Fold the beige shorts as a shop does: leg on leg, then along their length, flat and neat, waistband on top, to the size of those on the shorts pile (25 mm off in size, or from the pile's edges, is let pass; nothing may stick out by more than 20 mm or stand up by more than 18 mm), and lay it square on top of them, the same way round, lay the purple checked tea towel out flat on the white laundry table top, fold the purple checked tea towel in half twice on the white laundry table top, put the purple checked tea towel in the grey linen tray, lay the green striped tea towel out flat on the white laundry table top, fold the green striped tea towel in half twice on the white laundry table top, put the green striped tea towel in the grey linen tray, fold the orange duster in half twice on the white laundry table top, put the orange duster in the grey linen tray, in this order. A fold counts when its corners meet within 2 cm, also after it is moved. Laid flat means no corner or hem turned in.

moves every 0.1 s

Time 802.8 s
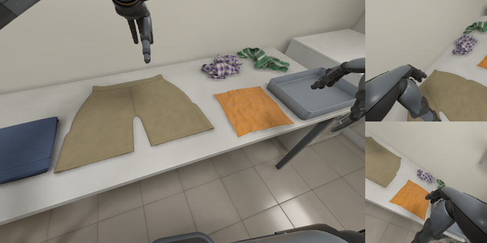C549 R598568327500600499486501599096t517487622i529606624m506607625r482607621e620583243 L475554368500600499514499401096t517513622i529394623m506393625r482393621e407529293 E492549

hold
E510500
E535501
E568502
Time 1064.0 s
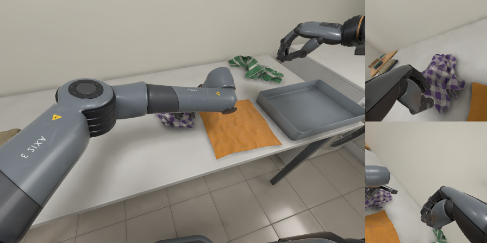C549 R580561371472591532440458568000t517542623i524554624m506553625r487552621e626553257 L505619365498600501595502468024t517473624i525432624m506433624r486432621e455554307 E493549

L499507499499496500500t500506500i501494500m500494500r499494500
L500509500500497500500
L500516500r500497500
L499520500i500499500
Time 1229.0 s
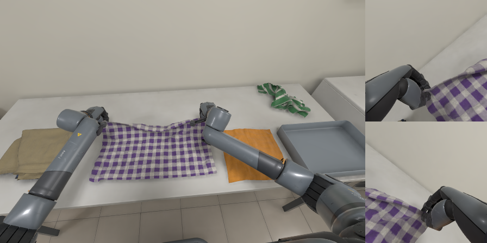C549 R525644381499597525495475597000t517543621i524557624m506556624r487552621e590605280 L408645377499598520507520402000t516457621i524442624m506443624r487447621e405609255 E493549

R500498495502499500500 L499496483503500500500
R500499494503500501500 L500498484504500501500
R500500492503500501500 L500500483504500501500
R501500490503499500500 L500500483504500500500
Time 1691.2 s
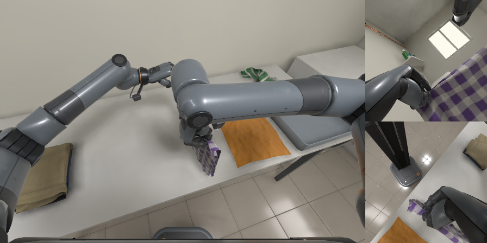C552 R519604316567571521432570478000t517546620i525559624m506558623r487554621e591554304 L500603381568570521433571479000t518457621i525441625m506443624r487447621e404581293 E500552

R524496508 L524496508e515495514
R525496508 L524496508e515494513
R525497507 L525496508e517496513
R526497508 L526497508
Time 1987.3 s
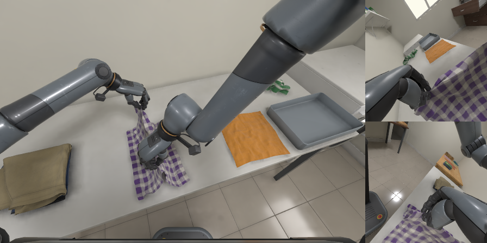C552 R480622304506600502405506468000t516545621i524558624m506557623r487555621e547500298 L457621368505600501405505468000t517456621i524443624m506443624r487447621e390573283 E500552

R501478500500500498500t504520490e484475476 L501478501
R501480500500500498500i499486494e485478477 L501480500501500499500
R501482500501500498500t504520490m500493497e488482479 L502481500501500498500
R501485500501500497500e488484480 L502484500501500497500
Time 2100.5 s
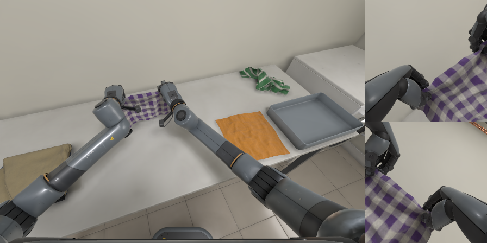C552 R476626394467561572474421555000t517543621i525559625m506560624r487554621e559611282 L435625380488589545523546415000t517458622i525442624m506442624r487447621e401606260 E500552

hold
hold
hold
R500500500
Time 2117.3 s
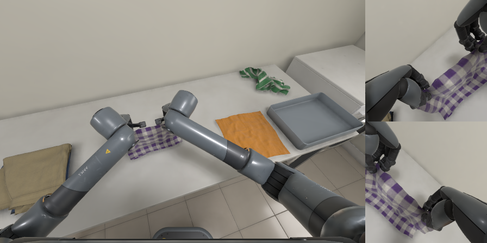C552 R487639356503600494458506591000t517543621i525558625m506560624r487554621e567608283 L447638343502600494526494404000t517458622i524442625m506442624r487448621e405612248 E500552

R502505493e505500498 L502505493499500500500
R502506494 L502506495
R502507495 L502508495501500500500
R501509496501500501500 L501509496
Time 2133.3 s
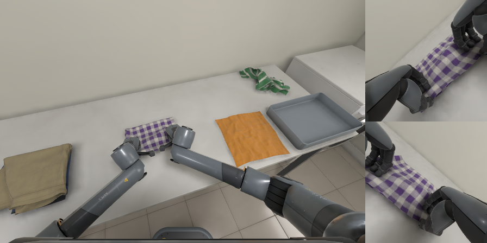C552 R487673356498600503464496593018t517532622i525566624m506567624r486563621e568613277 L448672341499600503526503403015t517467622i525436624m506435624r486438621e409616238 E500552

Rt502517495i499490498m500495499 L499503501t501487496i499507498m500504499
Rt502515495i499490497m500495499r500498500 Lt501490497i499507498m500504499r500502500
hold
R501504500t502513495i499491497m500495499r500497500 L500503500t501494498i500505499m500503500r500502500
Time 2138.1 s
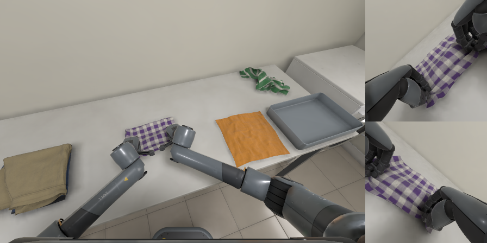C552 R487672355498600503464497593000t517544621i524558624m506557624r487553621e568613276 L448672341499600502526502403000t516455621i524444624m506445624r487449621e410616237 E500552

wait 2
Li499515494
L500501499t503485493i499512495m500505498r500498500
L500500499t502496499i500506498m500501500r500496500
L500500499t501509502i500497500m500495501r499492500
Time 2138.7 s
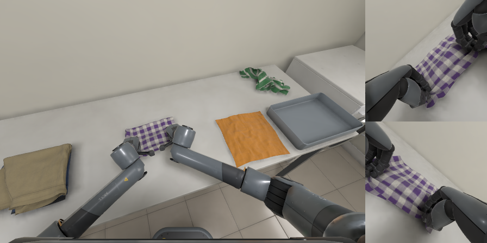C552 R487672355498600503464497593000t517544621i524558624m506557624r487553621e568613276 L448672340499600502526502403000t516456622i524444624m506445624r487447621e410616237 E500552

L501500499i500498500m500497500r499494500
L501500499t501514502i501493500m500493500r499492500
Lt500507501i500497500m500498500r500498500
L500500499t500507500i500495500m500495500r500495500
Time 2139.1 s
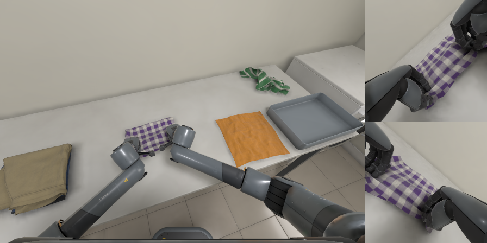C552 R487672355499600503464497593000t517544621i524558624m506557624r487553621e568613276 L449672340499600502526502403012t517468624i525439624m506439624r486440621e410616237 E500552

Lt500502500i500498500m500498500r500498500
L500500499t500503500i500496500m500496500r500495500
L501500499
L501500499t500503500i500496500m500496500r500496500
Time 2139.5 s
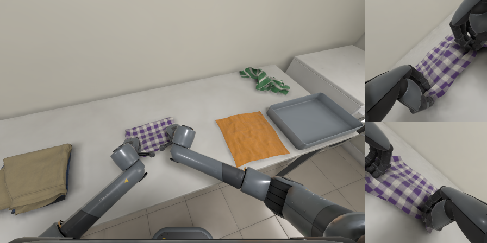C552 R487672355499600503464497593000t517544621i524558624m506557624r487553621e568613276 L449672339499600502526502403018t517470623i525436624m506436624r486435621e410616236 E500552

L500499499i500498500m500498500
L500499499t500504500i500497500m500497500r500497500
L500500499
L501501499t500504500i500497500m500497500r500497500
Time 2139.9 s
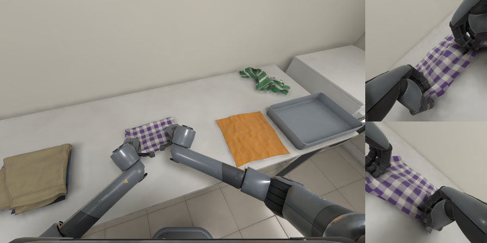C552 R487672355499600503464497593000t517544621i524558624m506557624r487553621e568613276 L449672339499600502526502403025t517474623i525432624m506432624r486432621e410616236 E500552

L501501499
hold
L500501500
hold
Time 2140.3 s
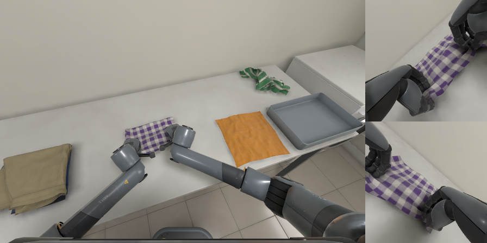C552 R487672355499600503464497593000t517544621i524558624m506557624r487553621e568613276 L449672339499600502526502403029t517476623i526431624m506431624r485430621e410616236 E500552

hold
L500496500
L500492500
L500489500
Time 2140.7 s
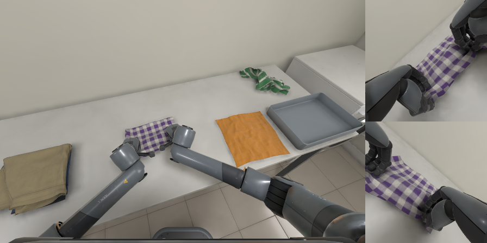C552 R487672355499600503464497593000t517544621i524558624m506557624r487553621e568613276 L449670339499600502526502403029t517476623i526431624m506431624r485430621e410616236 E500552

L500488500
L500492500
hold
hold
hold
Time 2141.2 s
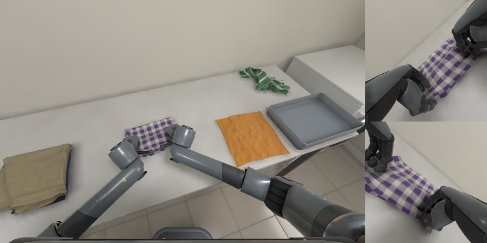C552 R487672355499600503464497593000t517544621i524558624m506557624r487553621e568613276 L449667339499600502526502403029t517476623i526431624m506431624r485430621e409616236 E500552

L500502501t500499500
L500503502i500501500m500501500r500501500
L500504503t500496499m500501500
L499506504t500499500
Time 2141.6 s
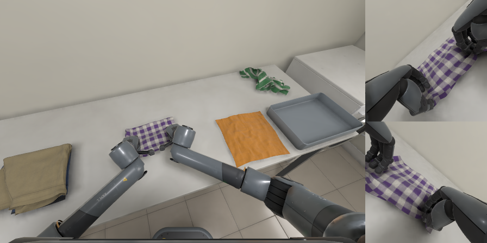C552 R487672355499600503464497593000t517544621i524558624m506557624r487553621e568613276 L449668340499600502526502403026t517474623i525432624m506431624r485431621e409616236 E500552

L498506504t500498500r500501500
L498505503t500495499i500502500m500501500
L499503502t500501500i500499500m500499500
L500503501t500497500i500501500m500501500
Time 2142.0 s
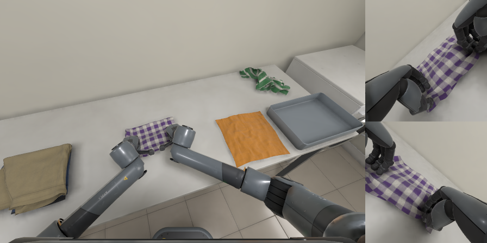C552 R487672355499600503464497593000t517544621i524558624m506557624r487553621e568613276 L448670341499600502526502403024t517472623i525432624m506432624r486432621e410616237 E500552

L500502501t500502501
Lt500498500m500501500r500505500
Lt500502500r500500501
hold
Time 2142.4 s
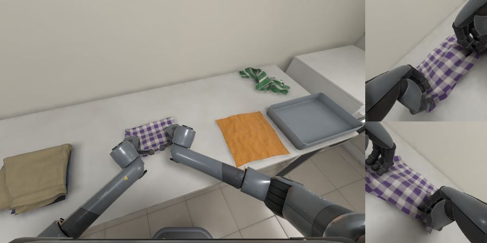C552 R487672355499600503464497593000t517544621i524558624m506557624r487553621e568613276 L448671341499600502526502403023t517472623i525433624m506433624r486434621e410616237 E500552

Lr500498500
L500501500
L500503500
L500504500
L500504500
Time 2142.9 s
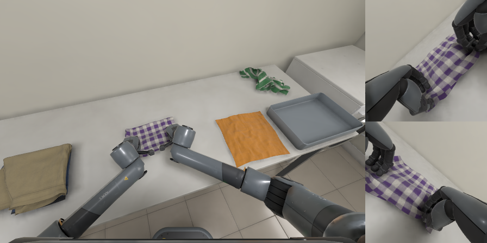C552 R487672355499600503464497593000t517544621i524558624m506557624r487553621e568613276 L448672341499600502526502403025t517474623i525433624m506433624r486433621e410616237 E500552

L500504500
L500503500
L500504500
Li500499500m500499500r500501500
Lt501496500i500501500m500501500r500504500
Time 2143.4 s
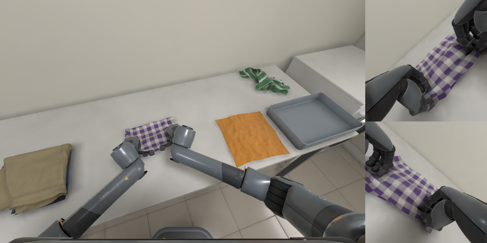C552 R487672356498600503464497593000t517544621i524558624m506557624r487553621e568613276 L448672341499600502526503403025t516474623i525433624m506432624r486433621e410616238 E500552

Lt501495499i500502500
Lt501494499
L500503500i500502500m500501500r500502500
Lt500499500i500501500
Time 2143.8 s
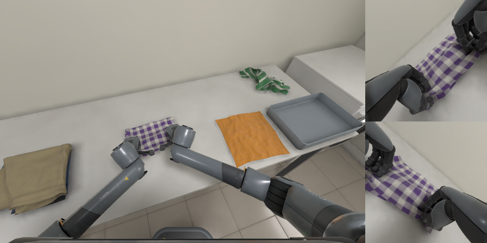C552 R487672355498600503464497593000t517544621i524558624m506557624r487553621e568613276 L448672341499600503526503403018t517469622i525434624m506433624r486437621e410617238 E500552

L500503499r500502500
Lt500502501
L500503499499500500500i500499500
Lt500502501
hold
L500500500500500500500t500503501
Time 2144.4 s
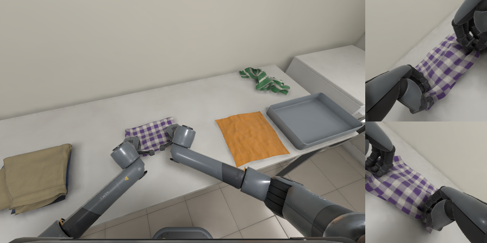C552 R487672355498600503464497593000t517544621i524558624m506557624r487553621e568613276 L448672341499600502526502403019t517469623i525434624m506434624r486438621e410617238 E500552

L500498500
L500497500
L500497500499500500500t500502500i500499500m500499500r500498500
Lt500504500i500497501m500497501r499494500
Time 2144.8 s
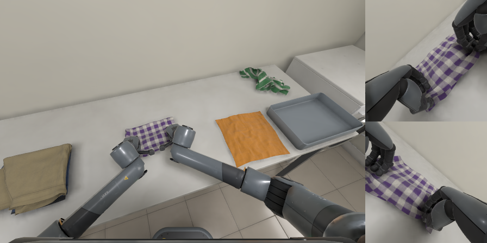C552 R487672355499600503464497593000t517544621i524558624m506557624r487553621e568613276 L448671341499600502526502403022t517472624i525434624m506433624r486438621e410616237 E500552

Lt500505500i500496501m500496501r499491500
Lt500501500i500499500m500499500r500496500
L500502501i500501500m500501500r500499500
L500503501
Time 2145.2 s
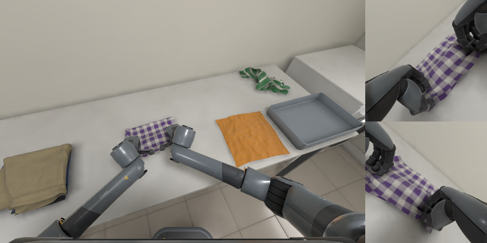C552 R487672355499600503464497593000t517544621i524558624m506557624r487553621e568613276 L448672341499600502526502403026t517474624i525432625m506432625r486432621e410616238 E500552

L500502500
hold
hold
L500501500
hold
L500502500
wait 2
Lt499500500
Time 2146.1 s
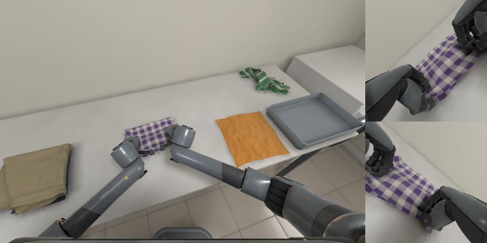C552 R487672355498600503464497593000t517544621i524558624m506557624r487553621e568613276 L448672341499600502526502403025t517474623i525433625m506432625r486432621e410617238 E500552

L500502500
L500503500
L500504500
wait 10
Lt501501501
hold
Lt501501500
hold
hold
hold
Li500499500
hold
hold
Li500499500
hold
hold
hold
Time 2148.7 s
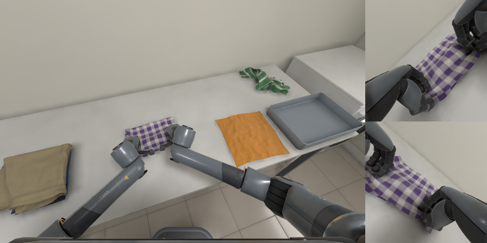C552 R487672356498600503464497593000t517544621i524558624m506557624r487553621e568613276 L448672342499600502526502403025t517474623i525432624m506433625r486432621e410617238 E500552

L500498500
L500496500
L500494500
L500493500t499503500i500497500m500496500r500496500
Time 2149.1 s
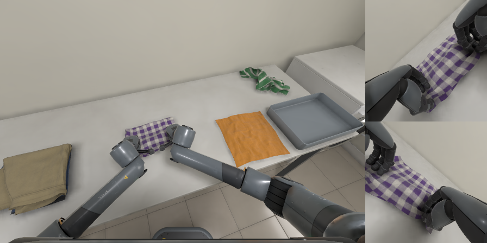C552 R487672355499600503464497593000t517544621i524558624m506557624r487553621e568613276 L448671341499600502526502403026t517475624i525432624m506433625r486432621e410616237 E500552

L500496501t499504500i500496500m500495500r500495500
L499499502
Lt500502500
hold
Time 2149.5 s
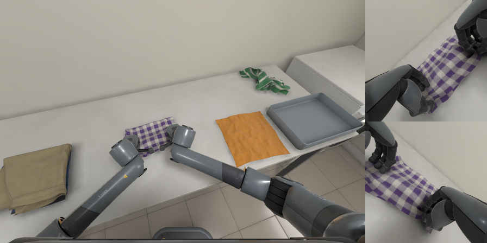C552 R487672355499600503464497593000t517544621i524558624m506557624r487553621e568613276 L448669342499600502526502403034t517478624i526428624m506428625r485428621e410616238 E500552

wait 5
L500499500
hold
hold
hold
L500502500
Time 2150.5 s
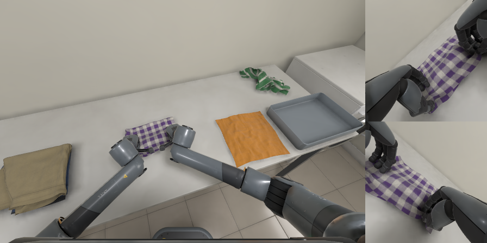C552 R487672355499600503464497593000t517544621i524558624m506557624r487553621e568613276 L448669342499600502526502403034t517478624i526428624m506428625r485428621e410616238 E500552

L500504500
hold
hold
hold
L501501500
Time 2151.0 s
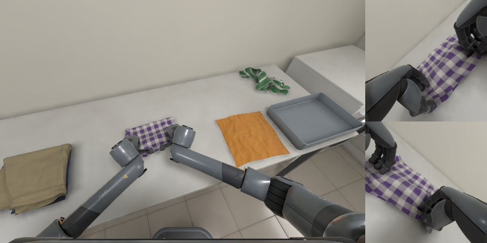C552 R487672355499600503464497593000t517544621i524558624m506557624r487553621e568613276 L448670342499600502526502403034t517478624i526428624m506428625r485428621e410616238 E500552

L500502500
L500503500
L500504500
L500504500
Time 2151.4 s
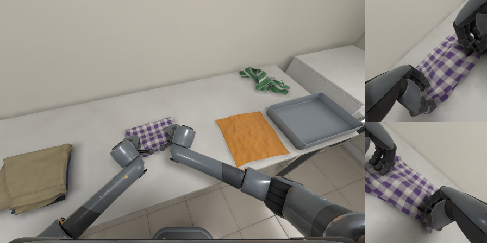C552 R487672355499600503464497593000t517544621i524558624m506557624r487553621e568613276 L448671342499600502526502403034t517478624i526428624m506428625r485428621e411617238 E500552

L500503500
L500504500
hold
hold
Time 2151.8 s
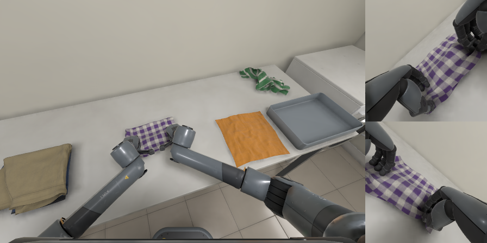C552 R487672355498600503464497593000t517544621i524558624m506557624r487553621e568613276 L448672342499600502526503403034t517478624i526428624m506428624r485428621e411617238 E500552

hold
L500504499i500499501
hold
hold
L500505500
hold
Li500498500
hold
Li500497500
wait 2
L500504499
Li500497501m500499500
L500504499500500500500
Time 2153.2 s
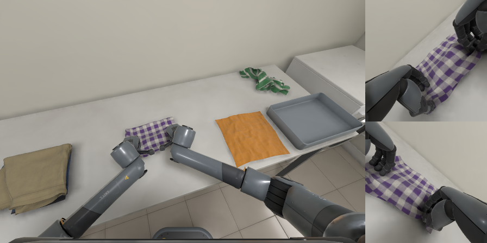C552 R487672356498600503464497593000t517544621i524558624m506557624r487553621e568613276 L448672342499600503526503403034t517478624i526428624m506428624r485428621e411617238 E500552

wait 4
L500505500
hold
Lm500500501
L500504500499500500500
Lt500501500
hold
hold
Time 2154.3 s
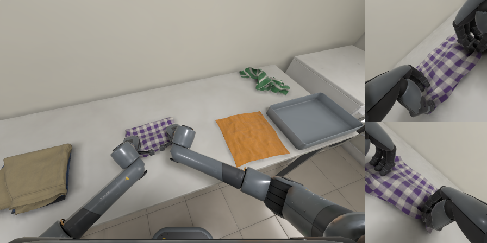C552 R487672356498600503464497593000t517544621i524558624m506557624r487553621e568613276 L448672342499600504526504404034t517479623i526428625m506428625r485428621e411617238 E500552

L500504499500500500500
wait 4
Lm500499499
hold
hold
L500505499500500500500
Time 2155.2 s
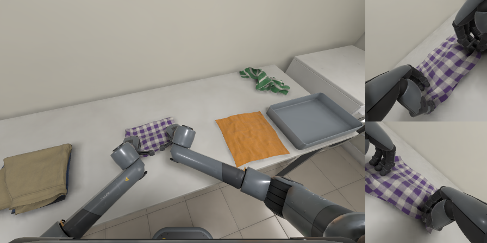C552 R487672356498600503464497593000t517544621i524558624m506557624r487553621e568613276 L448672342499600505526505404035t517479623i526428625m506427624r485428621e411617237 E500552

Lm500501500
Lt501500501i500498500
L499504500
hold
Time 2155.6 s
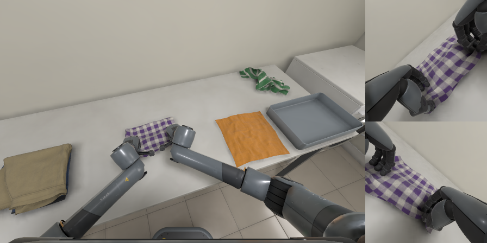C552 R487672356498600503464497593000t517544621i524558624m506557624r487553621e568613276 L448672342499600505526505404035t517478624i526427625m506428624r485428621e411617237 E500552

Li500499500
hold
hold
Li500501500
Lt500501500
L500504500499500500500
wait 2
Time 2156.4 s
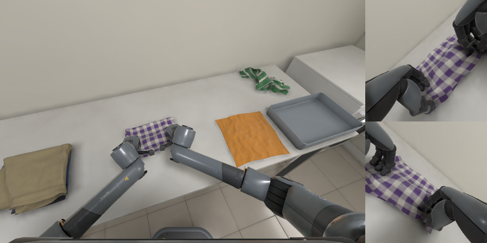C552 R487672355498600503464497593000t517544621i524558624m506557624r487553621e568613276 L448672342499600504526504404035t517479624i526427625m506428624r485428621e411617237 E500552

Lt501500500
Lt501500499
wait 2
Lt500498500i500501500r500504500
L500504499t500493499i500504499m500501500r500505500
Lt501488498i499507499m500502500
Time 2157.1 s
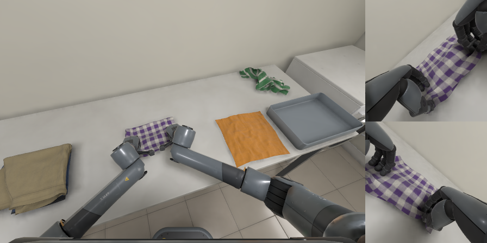C552 R487672355498600503464497593000t517544621i524558624m506557624r487553621e568613276 L448672342499600505526505404030t517476623i526429624m506429624r485431621e411617237 E500552

Lt501487498i499508499m500503500
L500504499t501486497i499509498m500504499r500502500
L500505498t500491498m500504499r500503500
Lt500497500i500504500m500503500r500504500
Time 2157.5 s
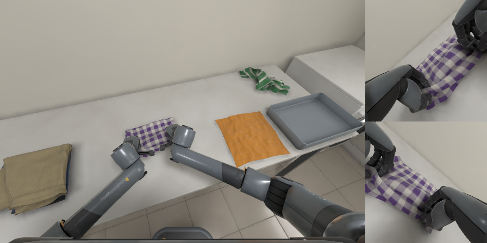C552 R487672355498600503464497593000t517544621i524558624m506557624r487553621e568613276 L448672342499600505526505404010t518461620i525437622m506433623r486434621e411617237 E500552

Lt499503502i500500501
Lt499505502r500503500
Li500500501m500501501r500503500
Lt500503501
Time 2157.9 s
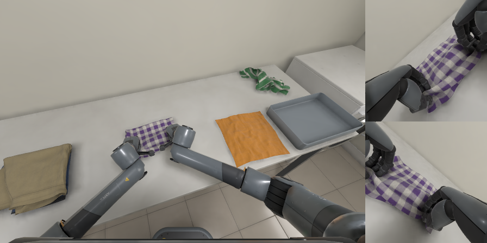C552 R487672356498600503464497593000t517544621i524558624m506557624r487553621e568613276 L448672342499600505526505404013t517465622i525437623m506434624r486438621e411617237 E500552

L499505499t500504501i500499501m500500501r500499500
Li500498500r500499500
Lt500498500i500499500m500501500r500501500
L500505499t500493499i500502500
Lt501489497i500505499m500503499
Lt502484495i499508498m500505499r500501500
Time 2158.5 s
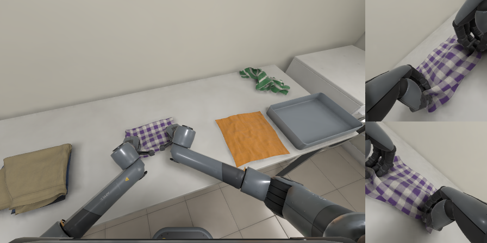C552 R487672355498600503464497593000t517544621i524558624m506557624r487553621e568613276 L448672342499600505526505404009t517462622i525439623m506436624r486439621e411617237 E500552

L500504498r500502500
Lt501490496i499507498m500504499
Lm500503499r500502500
L499505499t501487495i499509497m500504499
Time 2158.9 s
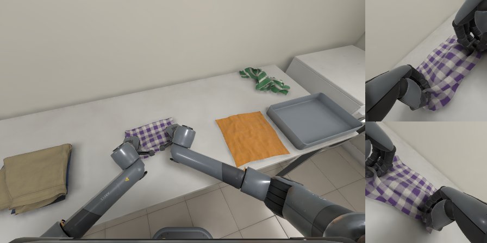C552 R487672355498600503464497593000t517544621i524558624m506557624r487553621e568613276 L448672342499600505526505404000t518457620i525441623m506440623r486441621e411617237 E500552

L499505499498500500500i499510497r500501500
Lt502484493i499512496m500504499r500501500
Lt502484492i499513496m500505498r500502500
Lt503483492
Lm500505498
L499504498i499513495m500506498
Lt503482492r500501500
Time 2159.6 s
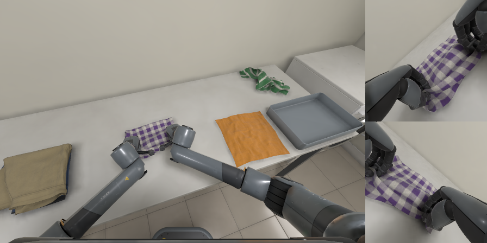C552 R487672355498600503464497593000t517544621i524558624m506557624r487553621e568613276 L448672342500600504526504404000t517456620i525441624m506441623r487444621e411617237 E500552

L499505499i499514495
hold
Lm500506498r500501500
Lt504482491i499514495
hold
Li499514495
hold
R500499501 L500503498t504481491m500506497
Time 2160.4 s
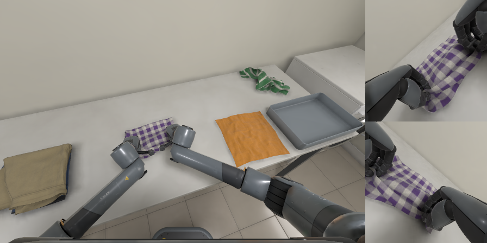C552 R487672355498600503464497593000t517544621i524558624m506557624r487553621e568613276 L448672342500600504526504404000t516456621i525442624m506441624r487445621e411617237 E500552

R500495501 L500499498r500501500
R500490501 L499494500i499515494
R499486502 L498487502
R498482503 L499481503
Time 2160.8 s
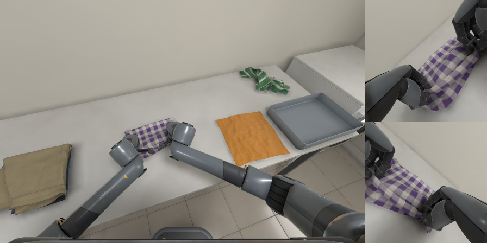C552 R487667356499600503464497593000t517544621i524558624m506557624r487553621e569612277 L447668342499600503526503404000t516456621i525442624m506442623r487446621e410617237 E500552

R498479504 L499479504
R498482504 L499483504
R499492502 L500492502
L500498501
